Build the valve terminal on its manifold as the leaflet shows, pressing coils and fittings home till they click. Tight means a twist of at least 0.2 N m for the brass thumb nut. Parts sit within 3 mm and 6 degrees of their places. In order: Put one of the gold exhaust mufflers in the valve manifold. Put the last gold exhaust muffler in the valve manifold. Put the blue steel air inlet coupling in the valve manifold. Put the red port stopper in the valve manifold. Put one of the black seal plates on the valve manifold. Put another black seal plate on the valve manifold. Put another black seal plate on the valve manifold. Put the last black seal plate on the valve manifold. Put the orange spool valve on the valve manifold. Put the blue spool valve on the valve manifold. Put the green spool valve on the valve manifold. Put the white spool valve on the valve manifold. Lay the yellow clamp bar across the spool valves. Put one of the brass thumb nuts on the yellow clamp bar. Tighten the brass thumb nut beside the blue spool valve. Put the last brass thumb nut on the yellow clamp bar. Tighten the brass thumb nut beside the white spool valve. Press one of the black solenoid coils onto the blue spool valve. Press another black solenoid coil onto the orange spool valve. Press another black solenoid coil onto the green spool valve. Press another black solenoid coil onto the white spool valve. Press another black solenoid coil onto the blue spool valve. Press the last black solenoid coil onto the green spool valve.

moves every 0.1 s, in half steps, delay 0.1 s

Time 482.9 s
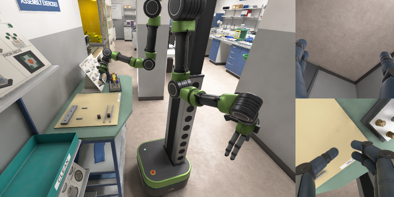C531 R414630523500600502551498586022t500480645i512519646m488519647e509588533 L603622353506600496581498559126t500575645i512426647m488426647e547587419

R513504357
R513506357
R513508357496500501500
R513510357
R513512357
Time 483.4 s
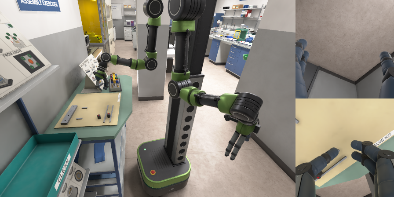C531 R417631492500600501551499586022t500480645i512519646m488519647e507587532 L603622353506600496581498559126t500575645i512426647m488426647e547587419

R513514357
R513516357497500500500
R514522359
R513530360
R511542373496500501500
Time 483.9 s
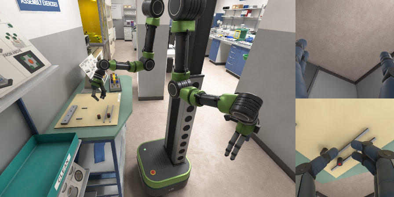C531 R419635462500600501551499586022t500480645i512519646m488519647e498586524 L603622353506600496581498559126t500575645i512426647m488426647e547587419

R510554397
R507552431
R504534465497500500500
hold
hold
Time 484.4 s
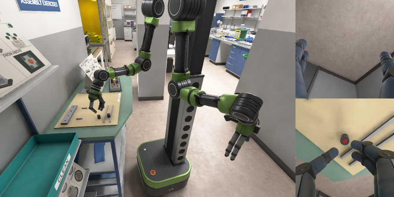C531 R421644445500600500551500586022t500480645i512519646m488519647e494585518 L603623353506600496581498559126t500575645i512426647m488426647e547587419

hold
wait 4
R501498504
hold
hold
hold
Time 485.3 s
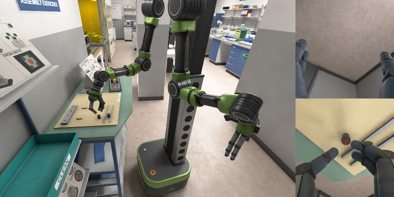C531 R421645444500600499551501586022t500480645i512519646m488519647e494585518 L603623353506600496581498559126t500575645i512426647m488426647e547587419

R497506506t500498500i500502500m500502500
R494514506501498499500
R494530506
R497540503
R501544504
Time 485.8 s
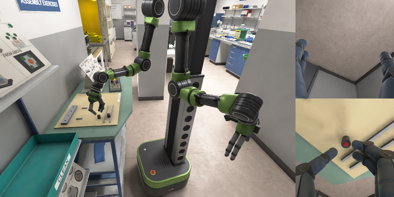C531 R420649445501600500551500586026t500478645i512521646m488521647e493584517 L603623353506600496581498559126t500575645i512426647m488426647e547587419

R501536504
R501526504
R501516501
R501508501
hold
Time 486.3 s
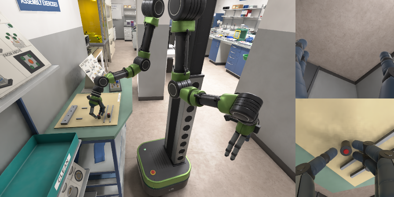C531 R420655445501600500551500586026t500478645i512521646m488521647e492584517 L603623353506600496581498559126t500575645i512426647m488426647e547587419

hold
R501500504
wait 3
Rt500503500i500496500m500496500
R501500501t500504500i500495500m500495500
Rm500495500
Rt500504500i500495500m500495500
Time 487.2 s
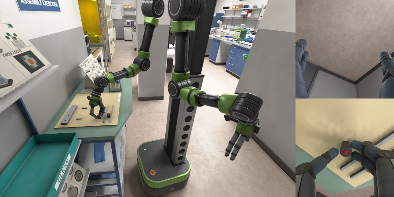C531 R420655445501600500551500586019t500481645i512517646m488517647e492584517 L603623353506600496581498559126t500575645i512426647m488426647e547587419

Rt500504500i500495500m500495500
Rt500504500i500495500m500495500
Rt500501500i500499500m500499500
Rt500505498i500496498m500496498
R501494501t500510496i500493497m500492497
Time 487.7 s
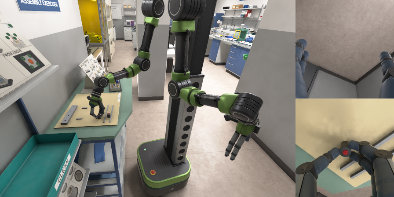C531 R420655445501600500551500586015t500483646i512515647m488514647e492584517 L603623353506600496581498559126t500575645i512426647m488426647e547587419

R501486501t500513495i500490496m500490496
R500470503t500512495
R501456504i500490496m500490496
R501432507
R503410514
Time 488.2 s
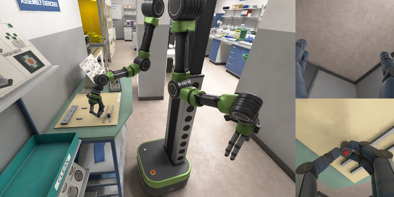C531 R420648445500600500551500586012t500485645i512514646m488514647e493585517 L603623353506600496581498559126t500575645i512426647m488426647e547587419

R504404544
R507412581
R508430613
R508448630
R510464640
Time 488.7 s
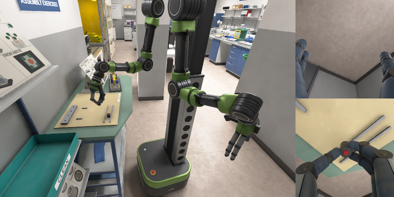C531 R421631461500600499551500586012t500485645i512514646m488514647e500587526 L603623353506600496581498559126t500575645i512426647m488426647e547587419

R510474643
R510480643
R510484643
R511486644
R511490644
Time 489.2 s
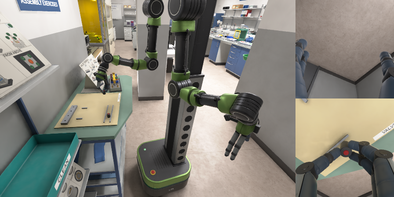C531 R423627491500600499551501586012t500485645i512514646m488514647e512588533 L603622353506600496581498559126t500575645i512426647m488426647e547587419

R510492646
R510496646503500500500
R510496646
R510498646
R508500644
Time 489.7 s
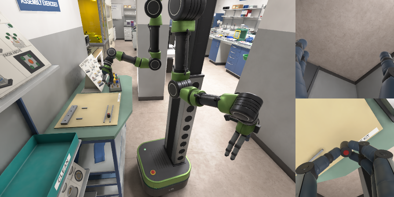C531 R425626521500600499551500586012t500485645i512514646m488514647e518587533 L603622353506600496581498559126t500575645i512426647m488426647e547587419

R508502644
R510504646
R508504647
R508506647
R508508644
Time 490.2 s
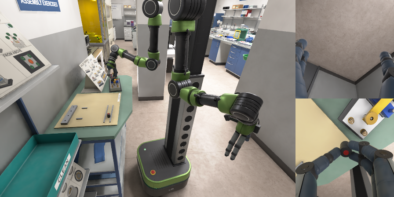C531 R427626551500600499551501586012t500485645i512514646m488514647e513588532 L603622353506600496581498559126t500575645i512426647m488426647e547587419

R508514641
R508518630
R506530596
R504536558
R504530527
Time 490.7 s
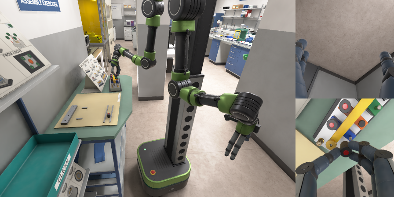C531 R428631574500600499551500586012t500485644i512514646m488514647e504587538 L603622353506600496581498559126t500575645i512426647m488426647e547587419

hold
hold
hold
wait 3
R500500500
hold
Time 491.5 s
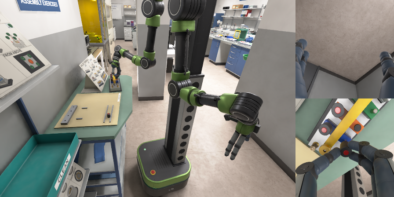C531 R428633575500600500551500586012t500485644i512514646m488514647e504587538 L603622353506600496581498559126t500575645i512426647m488426647e547587419

hold
R500504500503500500500
R500510500504500499500
R503512500
R503512500
R503510500501500499500
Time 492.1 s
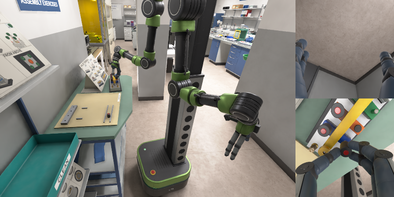C531 R428635575501600502551498586012t500485645i512514646m488514647e505587538 L603622353506600496581498559126t500575645i512426647m488426647e547587419

R500510500
R500512500
R500514500
R501516501
R501516501
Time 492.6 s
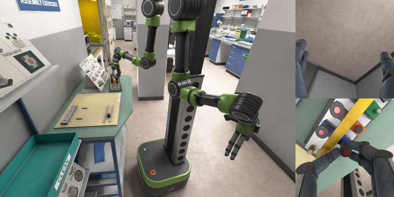C531 R428638575502600503551497586012t500485645i512514646m488514647e505587537 L603622353506600496581498559126t500575645i512426647m488426647e547587419

R501512501
Rt500510496i500489496m500489495
hold
hold
Rt500514495i500488495m500488495
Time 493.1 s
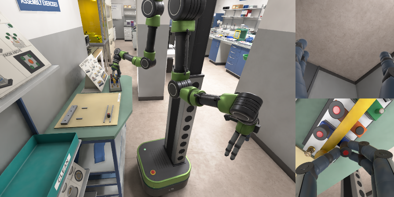C531 R428639575502600503551497586012t500484645i512514646m488513646e505587537 L603622353506600496581498559126t500575645i512426647m488426647e547587419

R500502500t500522489i500481491m500481491
Rt500526487i500478490m500478490
R501504501i500478490
R501510501t500525487
R501516501
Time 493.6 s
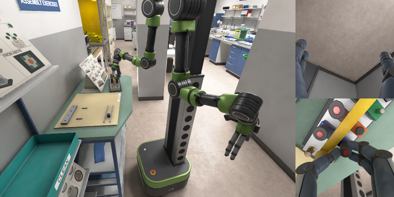C531 R428640575502600503551497586010t500486644i512513646m488513646e505587537 L603622353506600496581498559126t500575645i512426647m488426647e547587419

R503520500
R503524500
R503526500
R501522501
R501514501
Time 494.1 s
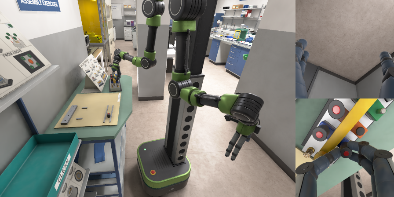C531 R428640575501600503551497586010t500486643i512513646m488513646e505587537 L603623353506600496581498559126t500575645i512426647m488426647e547587419

R501504501
R501498501
R501494501
R501494501
R503494500
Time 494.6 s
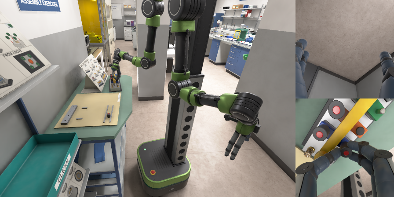C531 R428640575502600503551497586010t500486644i512513646m488513646e505587537 L603622353506600496581498559126t500575645i512426647m488426647e547587419

hold
Rt500525486
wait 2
Rt500513495i500489496m500489496
Rt500500501i500499500m500499500
Rt500498500i500501500m500501500
Rt500498500i500503500m500503500
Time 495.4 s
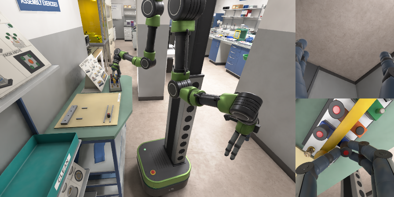C531 R428639575502600503551497586014t500484645i512515647m488514647e505587537 L603622353506600496581498559126t500575645i512426647m488426647e547587419

Rt500498499
hold
Ri500501499
Rt500501500
R500494500
R500482500
R501468490i500501501m500502500
R503458475
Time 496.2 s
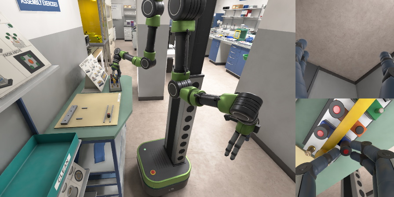C531 R428638575502600503551497586017t500483644i512518646m488517647e505587537 L603622353506600496581498559126t500575645i512426647m488426647e547587419

R506460443t500499501m500502500
R509468410t500498501i500501500
R511478381499500501500t500497501m500501500
R511486367
R513492363
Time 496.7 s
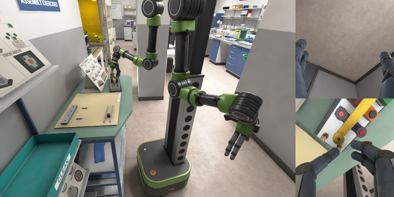C531 R429631559501600503551497586021t500481645i512519647m488519647e513587531 L603622353506600496581498559126t500575645i512426647m488426647e547587419

R513494363497500500500
R511496364
R511498364496500501500
R511500364
R513502363
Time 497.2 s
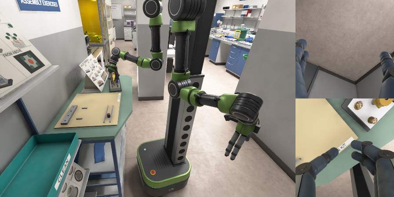C531 R431630530501600502551497586022t500480645i512519647m488519647e524587531 L603622353506600496581498559126t500575645i512426647m488426647e547587419

R511502364
R511504364496500501500
R510506363
R510508363
R510510363
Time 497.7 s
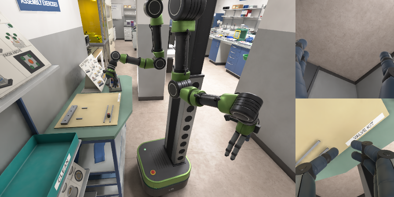C531 R434630501501600502551498586022t500480645i512519647m488519647e524586537 L603622353506600496581498559126t500575645i512426647m488426647e547587419

R510512363
R510516363496502501500
R511518364
R511524364
R511532367
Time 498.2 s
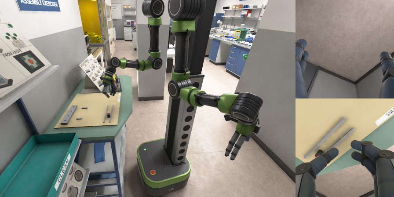C531 R436634473500600501551499586022t500480645i512519647m488519647e514587535 L603622353506600496581498559126t500575645i512426647m488426647e547587419

R509546381
R507558405
R506556438
R504536467
hold
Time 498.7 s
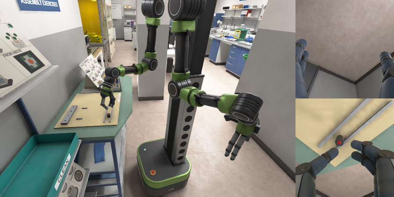C531 R437644451501600501552499586022t500480645i512519647m488519647e506587528 L603623353506600496581498559126t500575645i512426647m488426647e547587419

hold
hold
R500500503499500501500
R500500503
R497502500t500497500i500502500m500502500
